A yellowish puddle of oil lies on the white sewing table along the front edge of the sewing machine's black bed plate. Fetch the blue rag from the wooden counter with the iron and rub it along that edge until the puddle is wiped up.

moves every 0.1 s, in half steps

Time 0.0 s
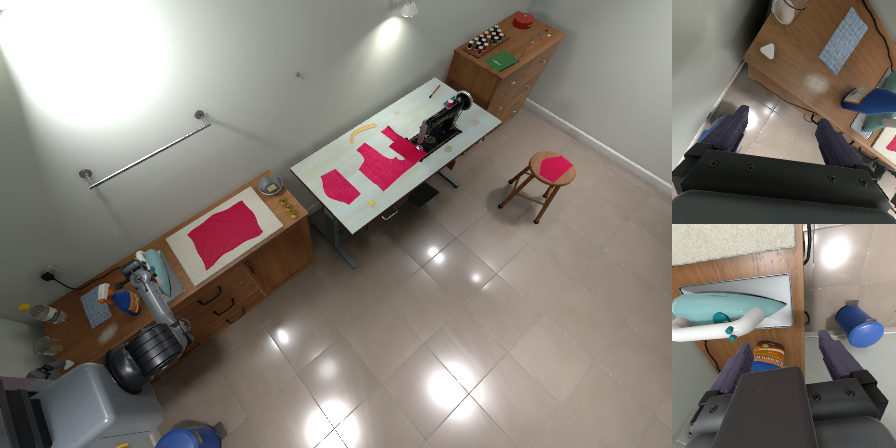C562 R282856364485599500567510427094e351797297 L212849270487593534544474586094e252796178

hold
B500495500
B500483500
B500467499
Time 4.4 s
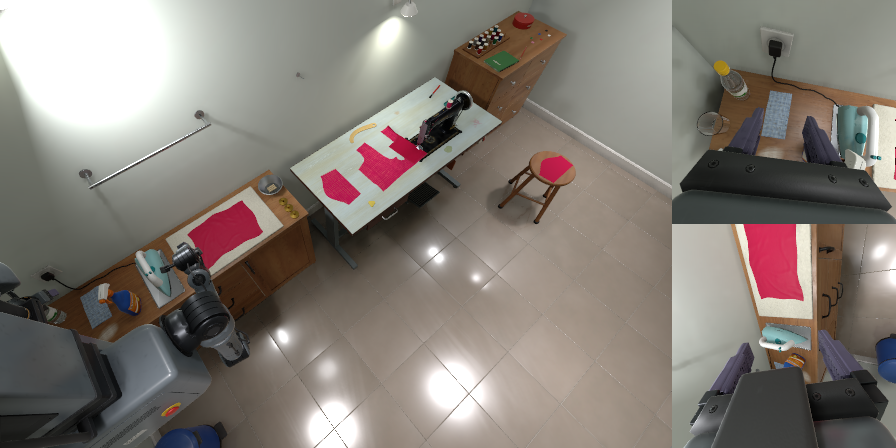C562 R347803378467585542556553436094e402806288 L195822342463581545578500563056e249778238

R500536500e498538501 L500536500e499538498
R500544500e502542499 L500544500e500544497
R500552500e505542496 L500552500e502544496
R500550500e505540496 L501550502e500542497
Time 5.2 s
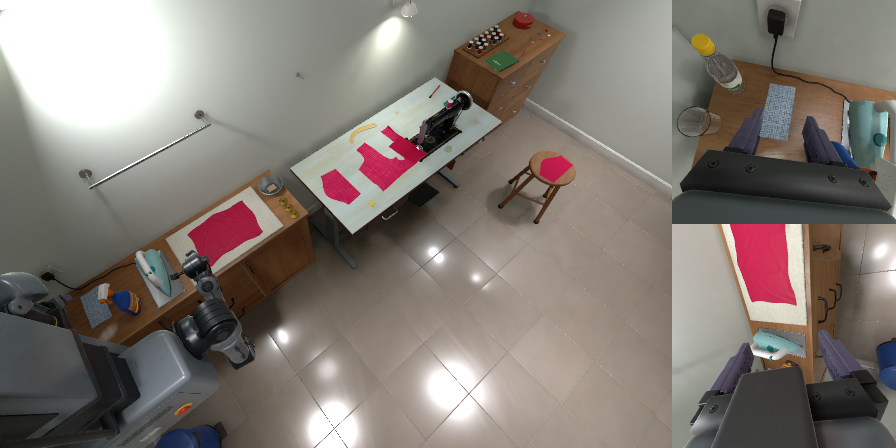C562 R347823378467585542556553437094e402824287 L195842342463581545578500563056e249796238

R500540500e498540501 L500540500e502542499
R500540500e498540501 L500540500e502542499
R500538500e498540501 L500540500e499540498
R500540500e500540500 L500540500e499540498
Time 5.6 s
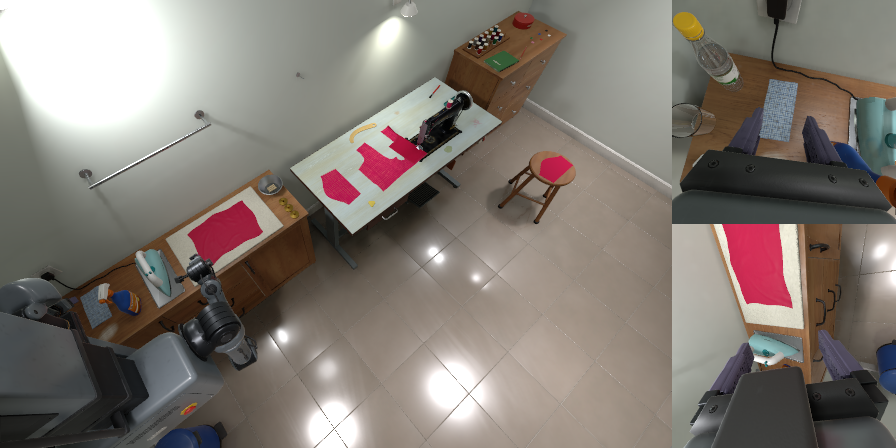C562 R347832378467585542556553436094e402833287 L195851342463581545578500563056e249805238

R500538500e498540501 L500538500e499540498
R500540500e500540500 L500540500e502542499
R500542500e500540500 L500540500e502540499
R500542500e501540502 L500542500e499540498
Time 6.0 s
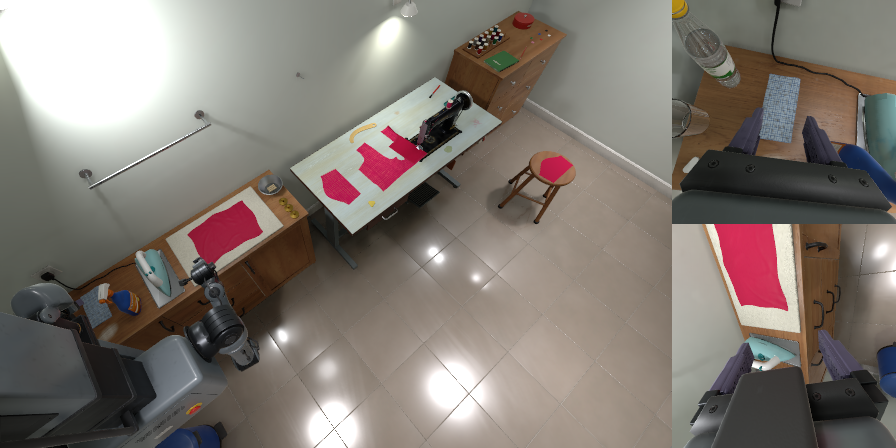C562 R347841378467585542556553437094e402841287 L195860342463581545578500563056e249814238

R500540500e500542503 L500540500e499540498
R500540500e498542501 L500540500e502542499
R500540500e498542501 L500540500e502542499
R500540500e498542501 L500540500e500542500
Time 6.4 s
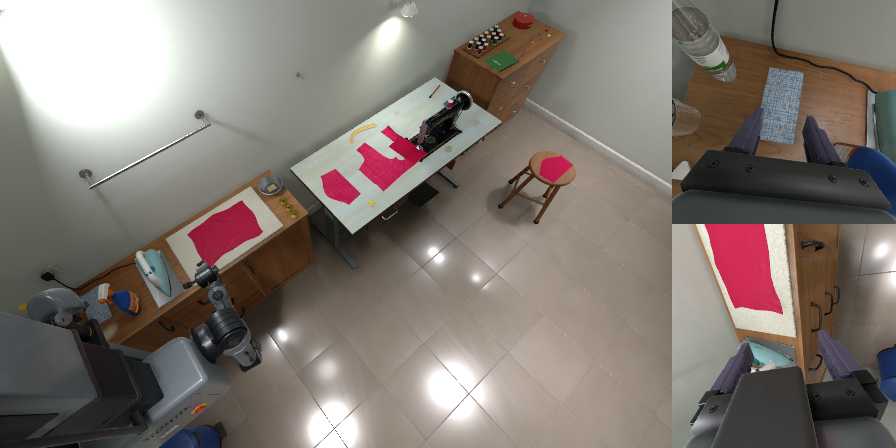C562 R347850378467585542556553436094e402851287 L195869342463581545578500563056e249823238

R500542500e500542500 L500542500e500542500
R500540500e498542501 L498540501e500542500
R500532500e494542505 L500532500e500542500
R500520500e494534505 L500522500e500532500
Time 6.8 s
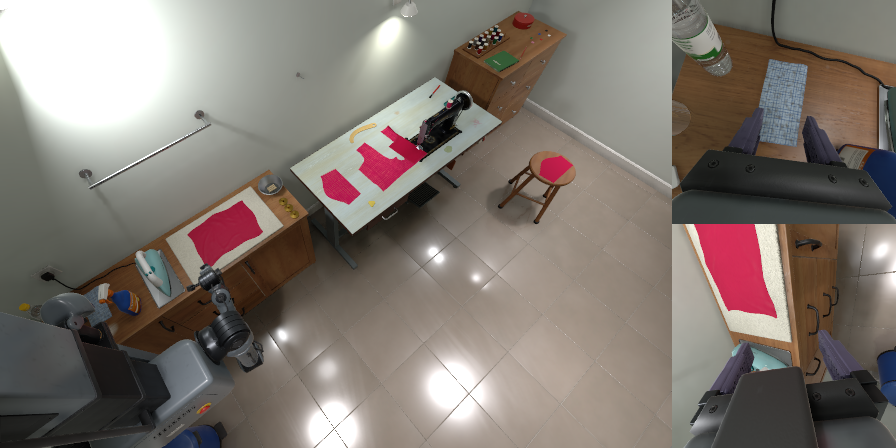C562 R347857378467585542556553436094e402860288 L195877342463581545578500563056e249833238

R500512500e497518503 L501512502e500518500
Re500504500
hold
hold
hold
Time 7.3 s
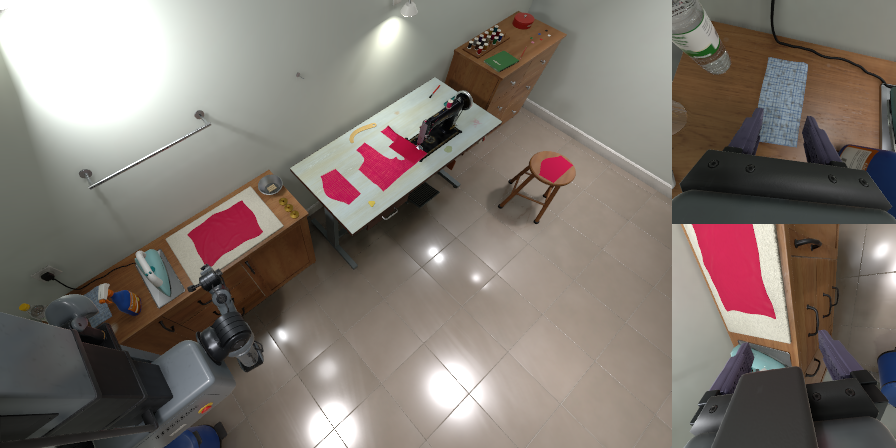C562 R347859378467585542556553437094e401862288 L195879342463581545578500563056e249835238

hold
L486522512
L472542526501500502500
L466554537
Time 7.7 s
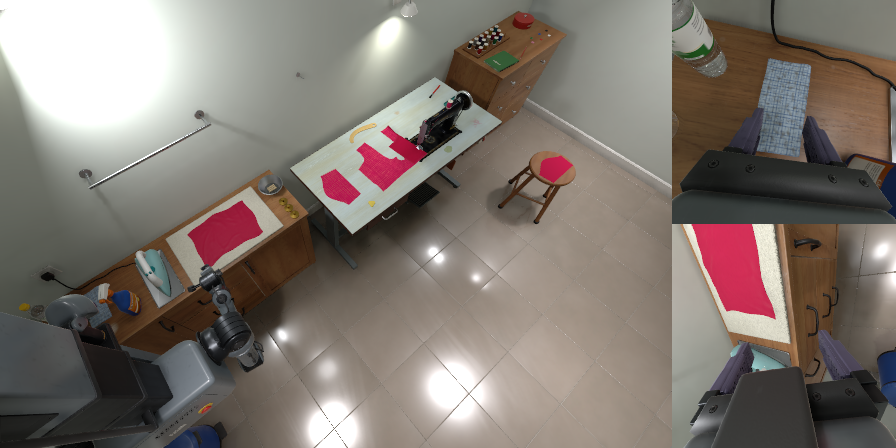C562 R347860378467585542556553437094e401862288 L191885346463581545578500563056e249834241

L464558538
L469552532
L477542525
L485536516
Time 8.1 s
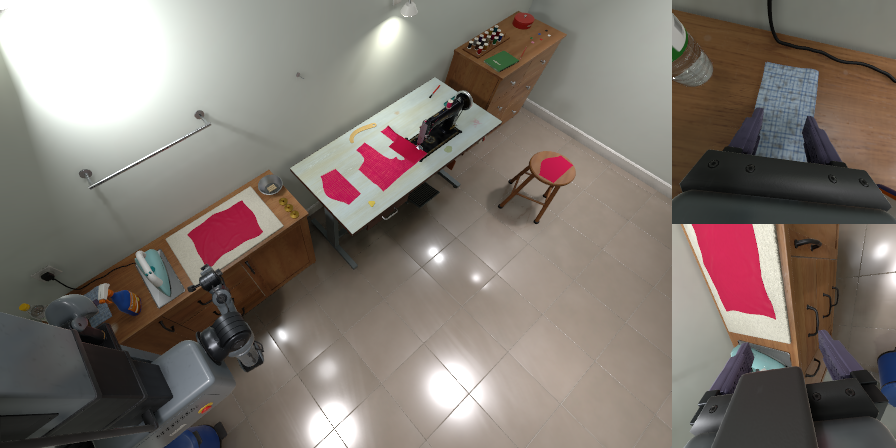C562 R347860378467585542556553437094e401862288 L185895352463581546578500563056e250829253

L492528509
L495526507
L497524505
L497514503
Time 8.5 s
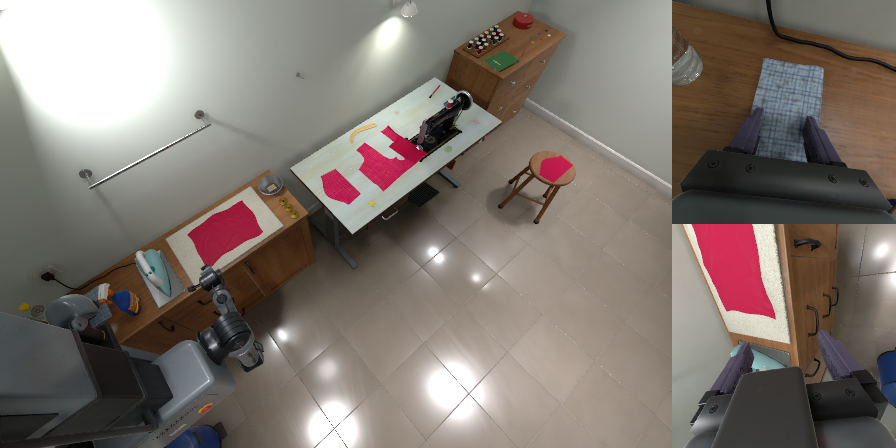C562 R347860378467585542556553437094e401862288 L184901354463581546578500563056e251827259

hold
L500504497
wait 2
R500500500 L502510499
L502516499
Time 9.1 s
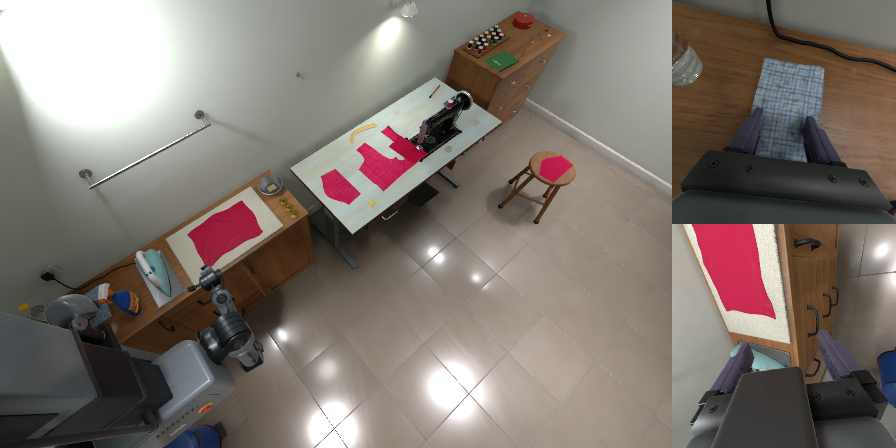C562 R347860378467585542556553437094e401862288 L184901354462580546578500563056e251826259

hold
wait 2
L503516495499500498490
L503516495499500498490
L505516496499500498490
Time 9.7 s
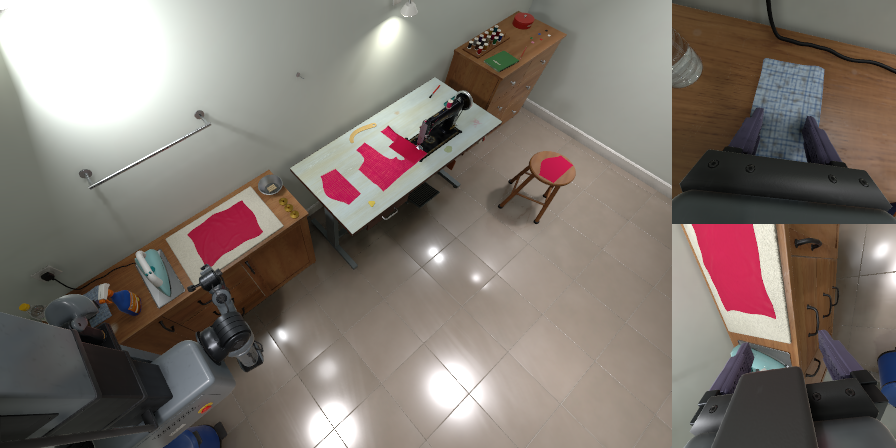C562 R347860378467585542556553437094e401862288 L183901354462580546578500563056e251826259

hold
L506516495499502498490
L506516495499502498490
L506516495499500498490
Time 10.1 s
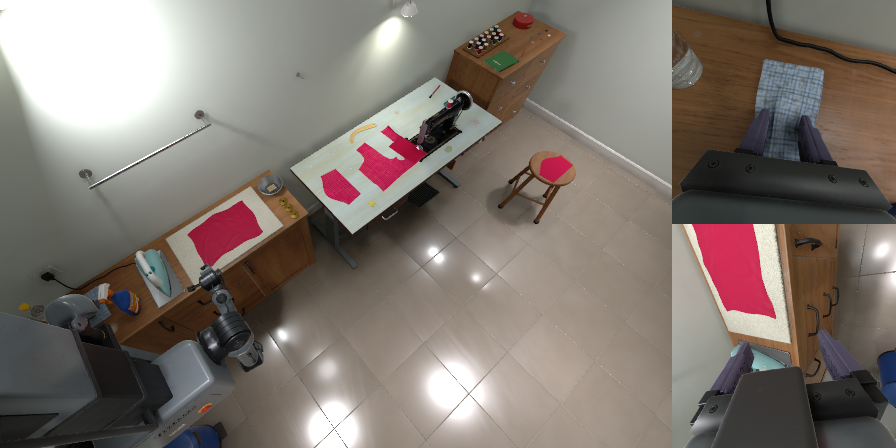C562 R347859378467585542556553437094e401862288 L183901354462580547578500563037e251826259

L508516493499500498490
L508516493499500498490
L508516493497500497490
L508516493497500497490
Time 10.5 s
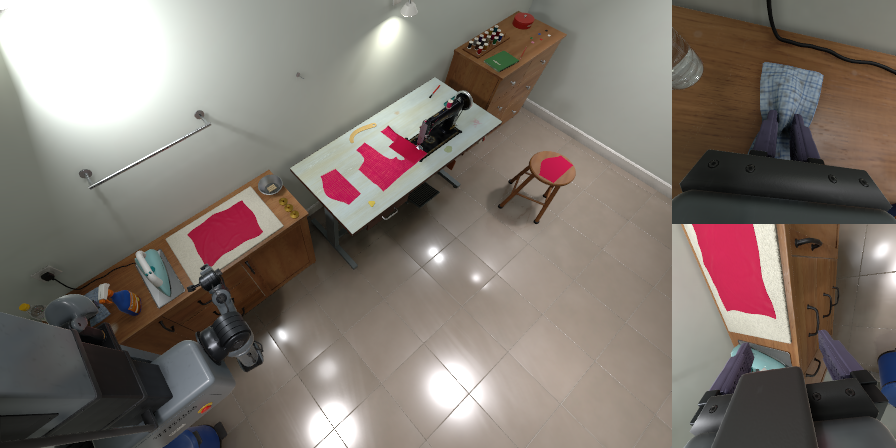C562 R347859378467585542556553437094e401862288 L183901354462580547578500563019e251826259

L507516496499500498491
L509516495499500498491
L509516495497500497494
L506516495497500497495
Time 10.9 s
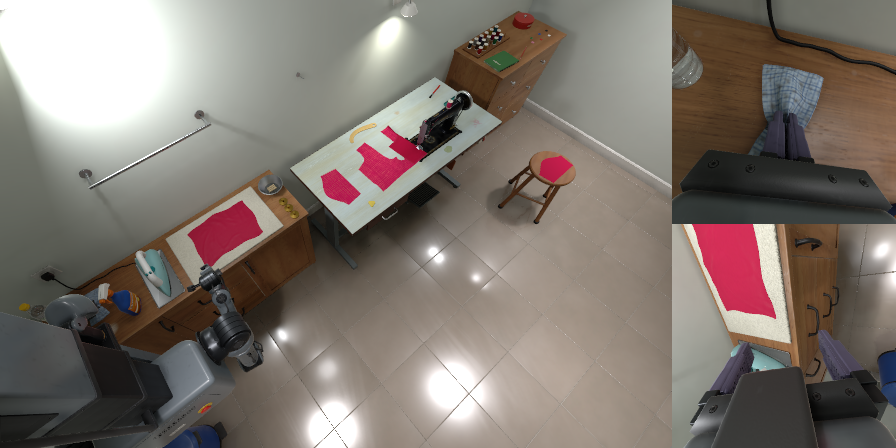C562 R346859378467585542556553437094e401862288 L183901354462580547578500563007e251826259

hold
L509500492
L512472490
L511436485e487516454
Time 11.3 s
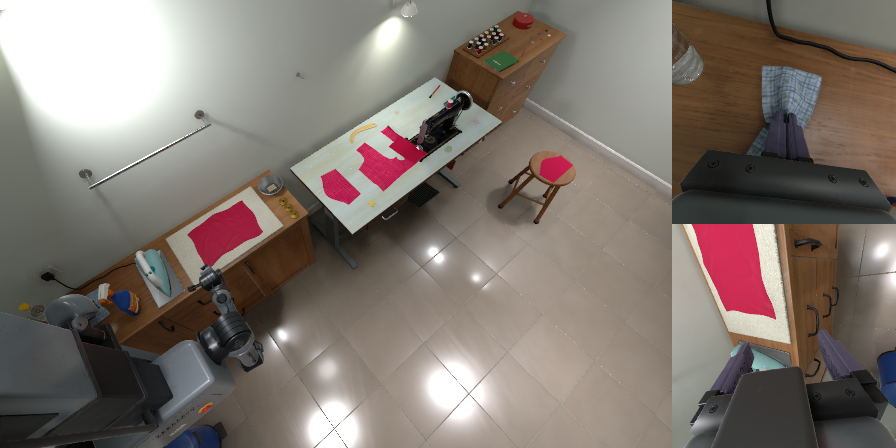C562 R347860378467585542556553437094e401862288 L184900353463581546578500563005e250828256

L508412485
L516412476
L530422464500500500490
L544440444500496500500
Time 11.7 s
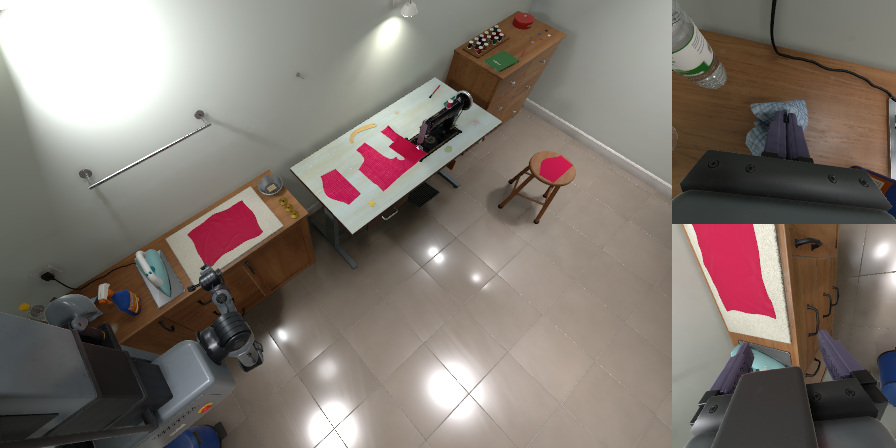C562 R347859378467585542556553437094e401862288 L189880348463580546577500563005e247831244

L554460428500490500500e517540430
L560478419499486498500e527546430
L564492418499486498500e531542431
L566496420500488500500e535540436
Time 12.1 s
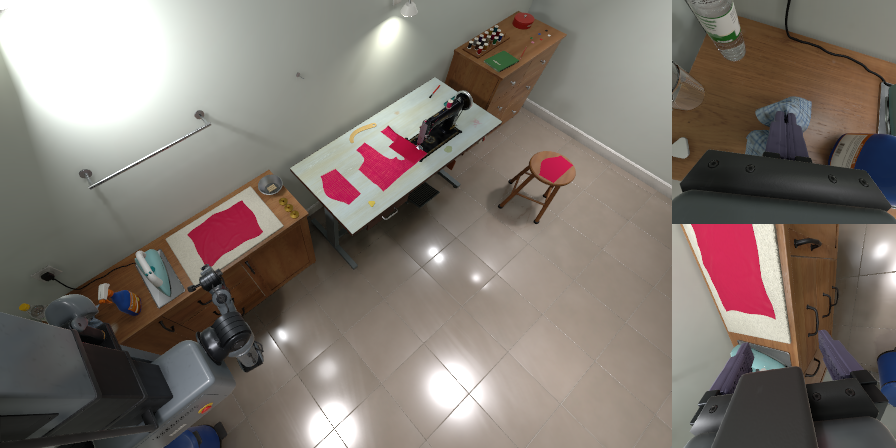C562 R347860378467585541556553436094e401862288 L202874331459580543572500570003e252840229

L568492423500488500500e542540445
L574490426499486498500e554544464
L579484432499486498500e577552495
L572480443498486501500e615568536
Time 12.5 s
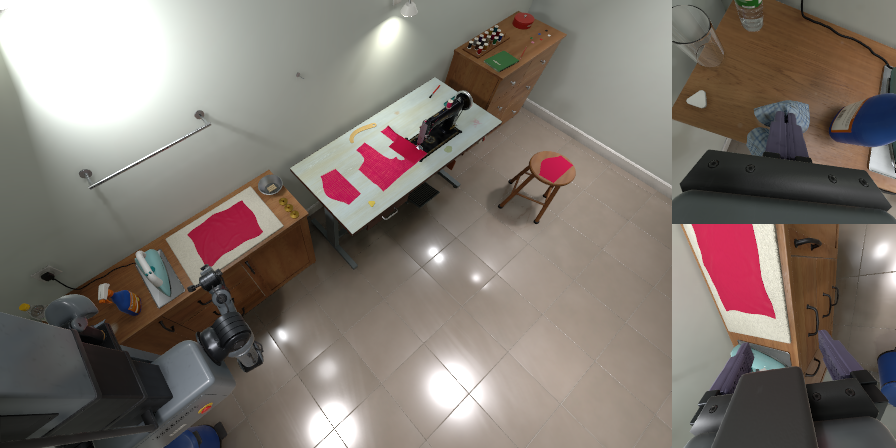C562 R347859378467585541556553436094e401862288 L218871315455580539565499576003e264850220

L562482455498488501500e652570570
L554486462499488498500e659552572
L550488463497488500500e633530541
L548486461497488500500e595518503
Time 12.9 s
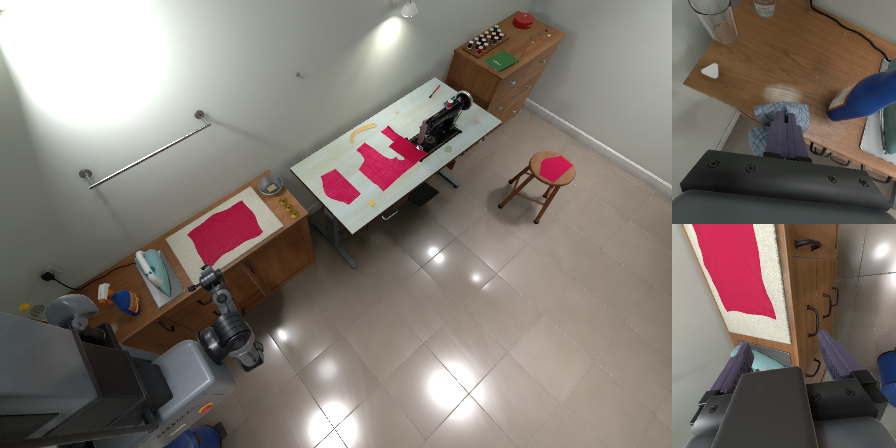C562 R347859378467585542556553437094e401862288 L230868306452581535558499581003e295861232

L539486466498492501500e562510483
L523490483500496500500e526504488
Le505502496
L498500501
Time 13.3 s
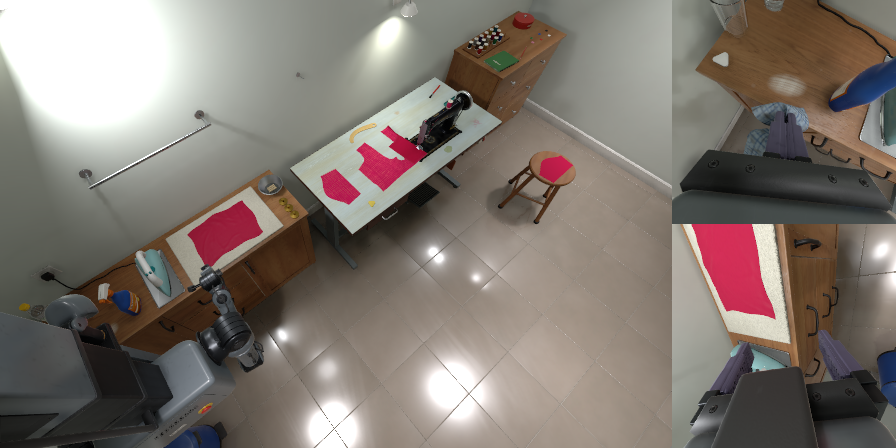C562 R347859378467585542556553437094e401862288 L236866302451581533555500583003e304862230

hold
hold
hold
hold
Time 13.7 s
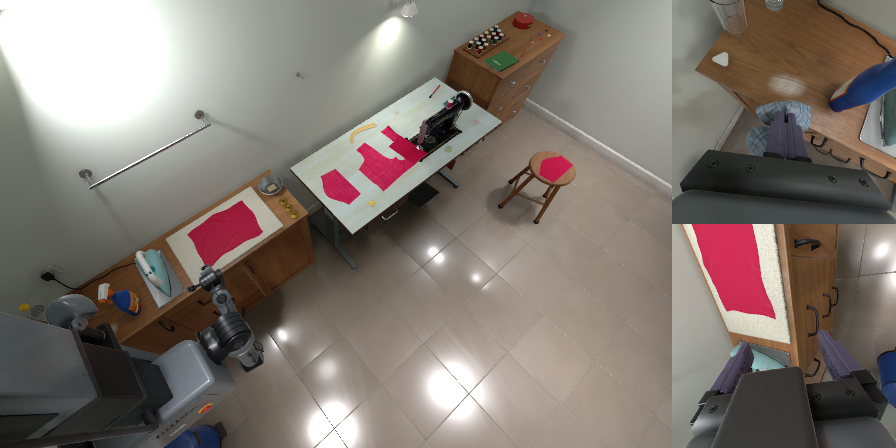C562 R347860378467585542556553437094e401862288 L236866302451581533555500583003e304862230

hold
hold
hold
hold
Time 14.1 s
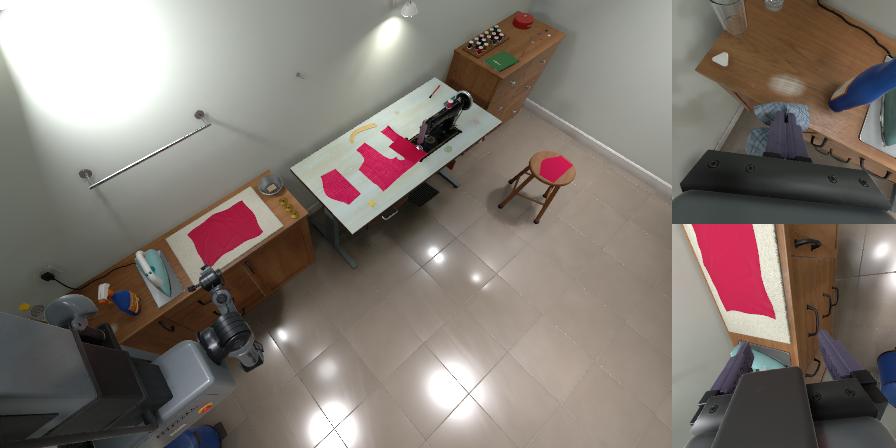C562 R347860378467585542556553437094e401862288 L236866302451581533555500583003e304862230

hold
hold
hold
hold
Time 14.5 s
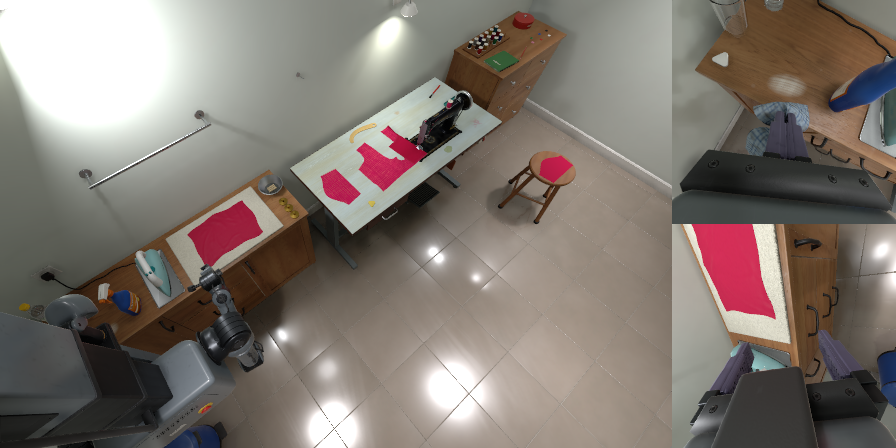C562 R347860378467585542556553437094e401862288 L236866302451581533555500583003e304862230

hold
hold
hold
hold
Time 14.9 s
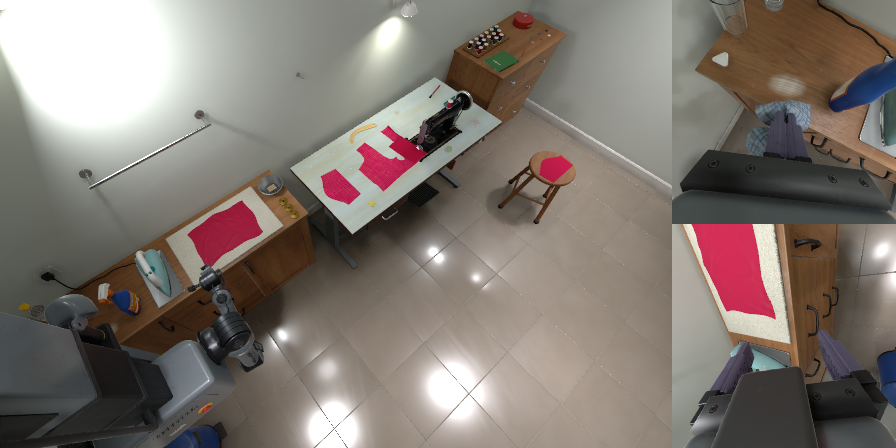C562 R347860378467585542556553437094e401862288 L236866302451581533555500583003e304862230

hold
B500498500
B499493500
B498488500
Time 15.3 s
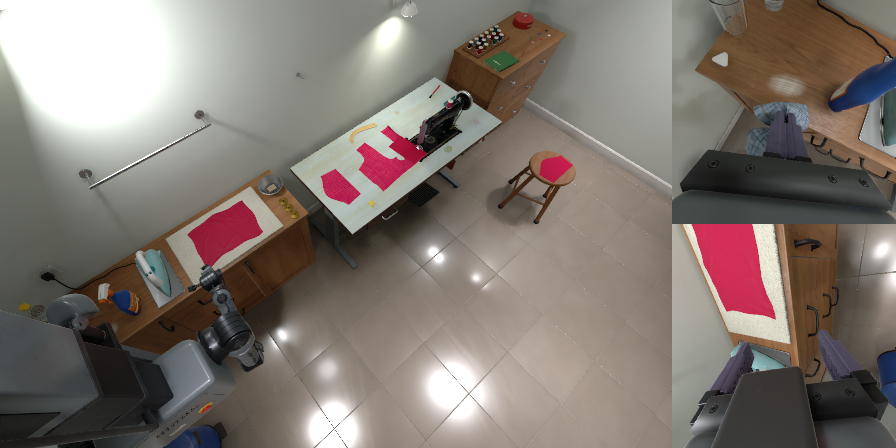C562 R347860378467585542556553436094e402862289 L236866302451581533555500583003e305862231

B497483500
B497478500
B496474500
B496470500
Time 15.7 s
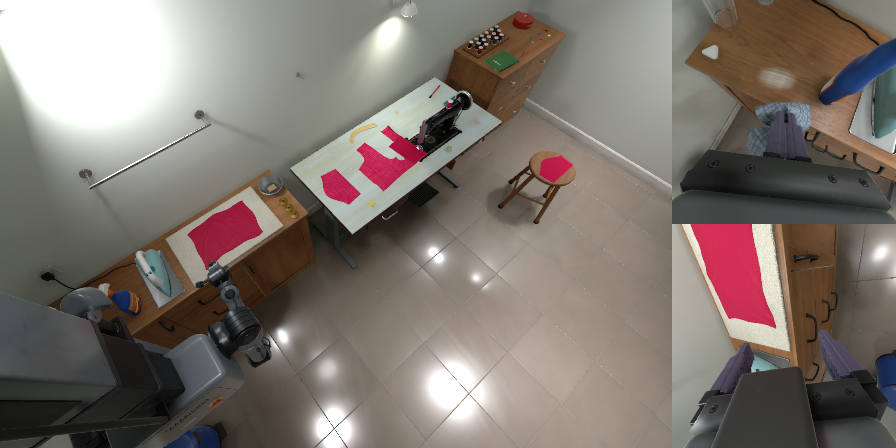C562 R356860383467585542556553437094e411862294 L245866307451581533555500583003e313862235

B495466500
B494462500
B494458500
B493455501
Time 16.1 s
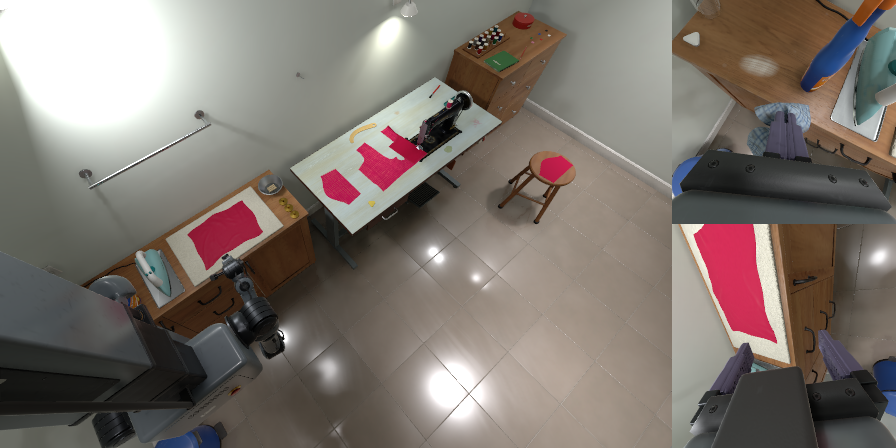C562 R370860391467585542556553436094e425862302 L259866315451581533555500583003e328862244

B493451501
B492447500
B492444500
B491442500
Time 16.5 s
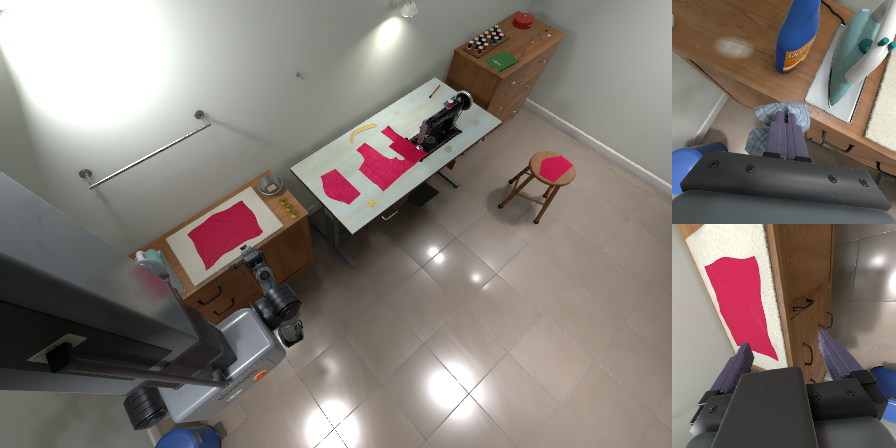C562 R390860403467585542556553437094e445862314 L279866327451581533555500583003e348862255

B491439500
B490436500
B490434500
B490432501
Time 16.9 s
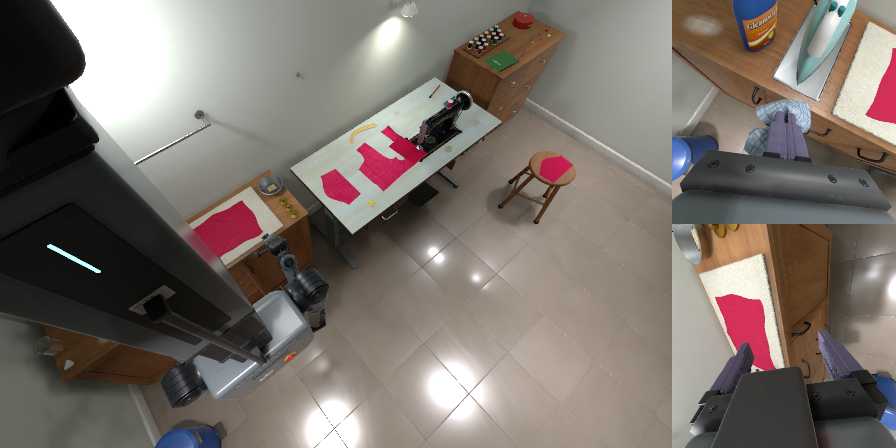C562 R415860417467585542556553437094e470862328 L304866341451581533555500583003e372862270

B490431501
B490430500
B489429500
B489427500
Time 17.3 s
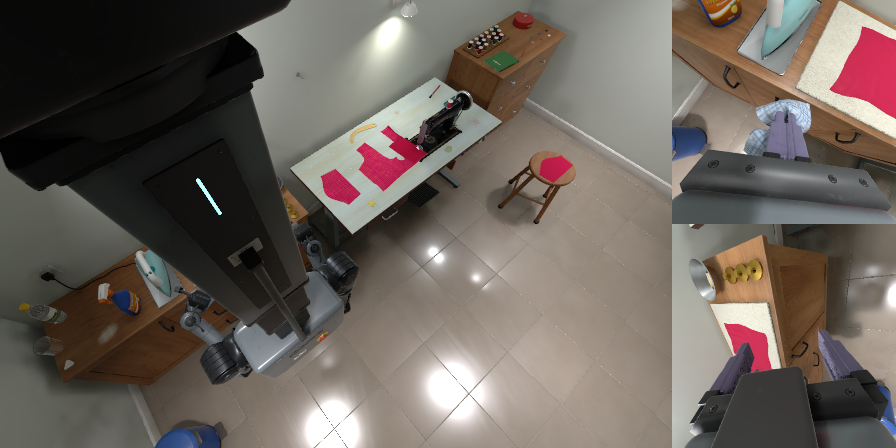C562 R441860433467585542556553437094e497862344 L331866357451581533555500584003e399862285

B489426500
B489426500
B489427501
B489428501
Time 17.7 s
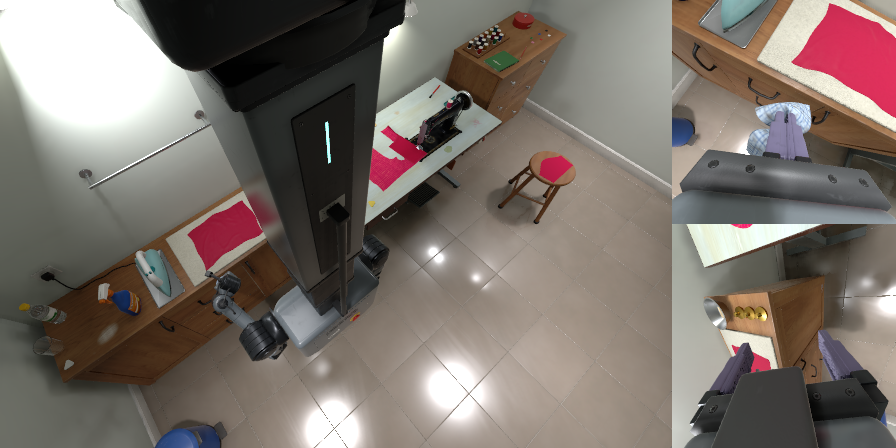C562 R467859448467585542556553437094e525862361 L356866372451581533555500584003e428862302

B490428500
B490429500
B490430500
B490431500
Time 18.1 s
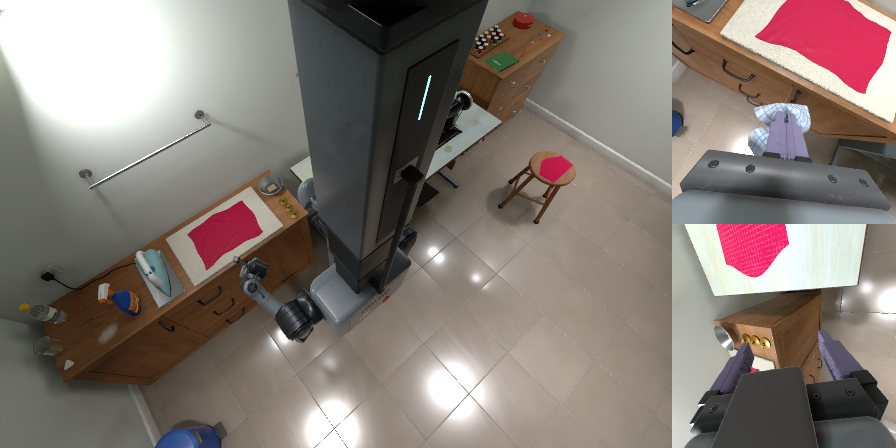C562 R494859464467585542556553437094e552862377 L383866388451581533555500584003e455862318

B490433500
B490436501
B490438501
B491440500
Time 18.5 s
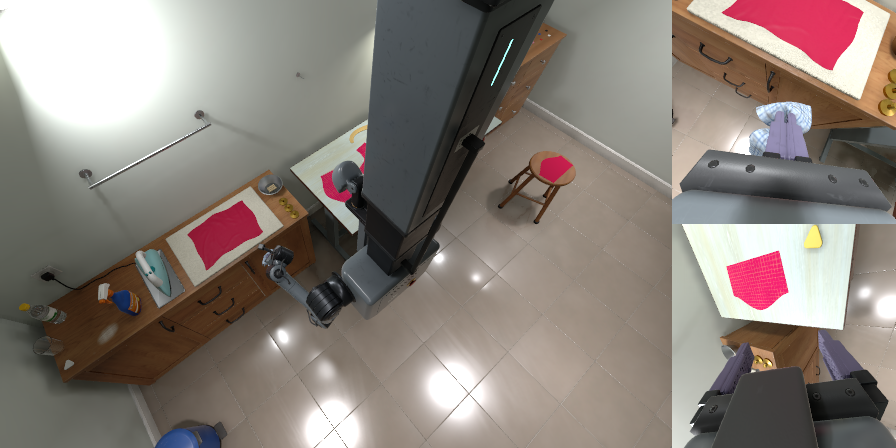C562 R519860479467585541557553437094e577862392 L409866403451581532555500584003e480862333

B492443500
B492446500
B492449500
B493453500
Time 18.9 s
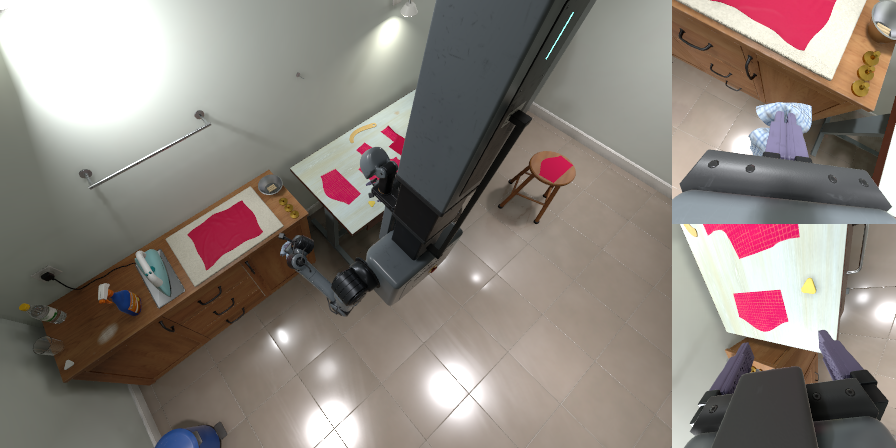C562 R543859493467585541557553437094e598862404 L433866417451581532555500584003e501862345

B494456500
B494460500
B495464501
B495468501
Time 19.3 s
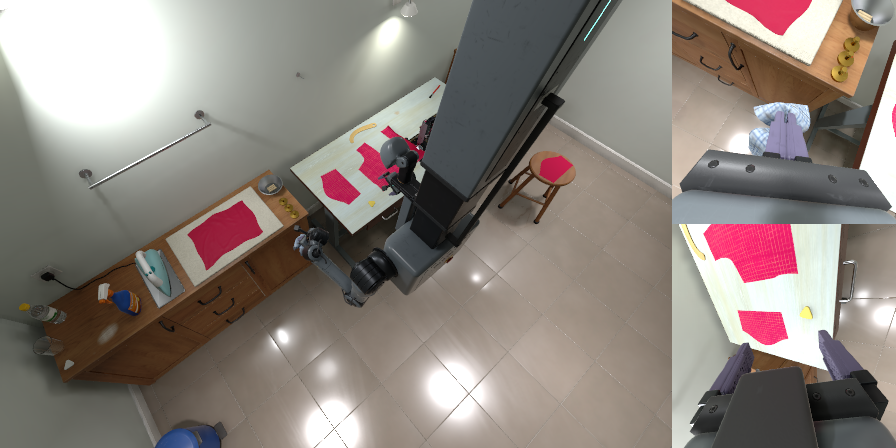C562 R559859503467585541557553437094e614862413 L448866426451581532555500584003e517862355

B496473500
B497477500
B497481500
B497486500
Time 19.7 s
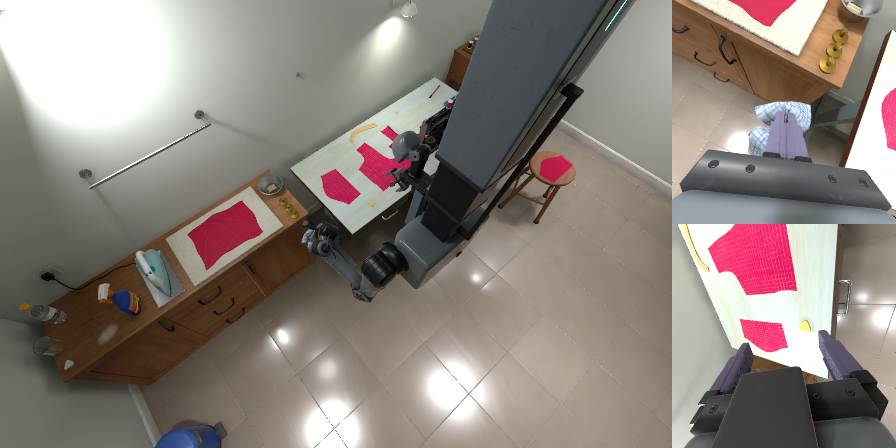C562 R568859508467585541557553437094e623862419 L457866431451581532555500584003e526862360

B498491500
B500495500
B500497500
B499496500
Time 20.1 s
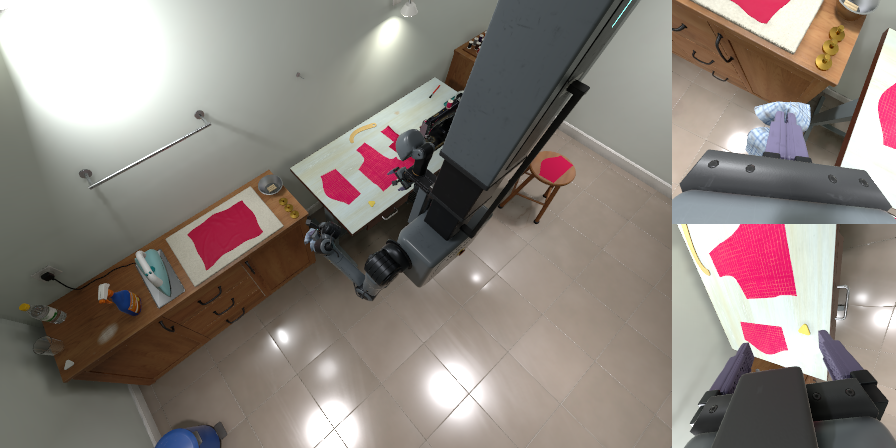C562 R570860509467585541557553437094e626862420 L460866433451581532555500584003e529862361

B499492500
B498487500
B497481500
B497477500
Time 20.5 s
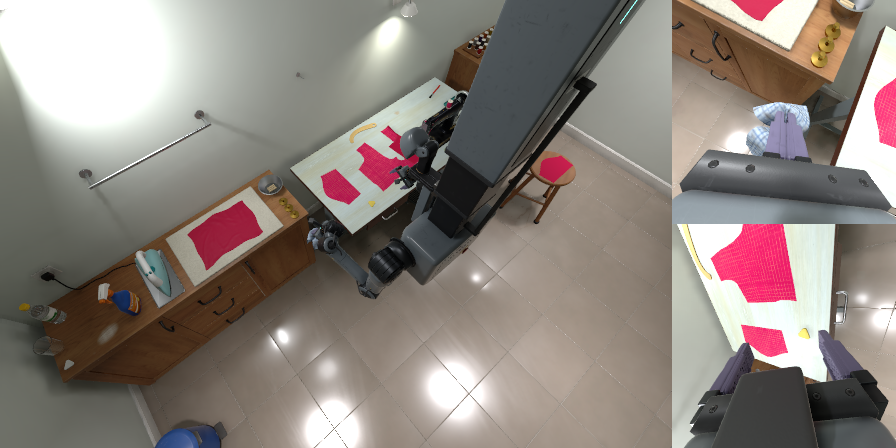C562 R575860512467585541557553437094e630862423 L464866435451581532555500584003e533862364

B496473499
B495469499
B495465500
B495461500
